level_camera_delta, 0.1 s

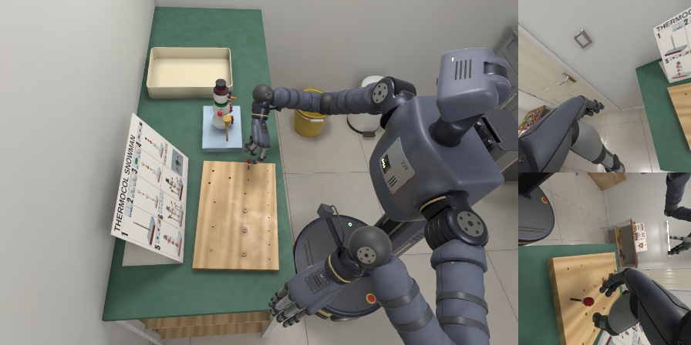R 42 980 708, -49 82 -29, 51 0 -86, 38, tips 15 21 124, 24 73 125, 6 74 126, -10 40 66, -22 39 60. L 138 741 169, 0 100 0, 88 0 48, 96, tips 15 12 123, 21 -106 124, 4 -106 125, -13 -107 122, -28 -104 102. Base. Camera 1090, 6 84 54, 100 -7 0

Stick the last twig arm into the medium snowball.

R500504501500500500501t500500500i500500500m500500500r500500500l500500500 L500500500 B500500500
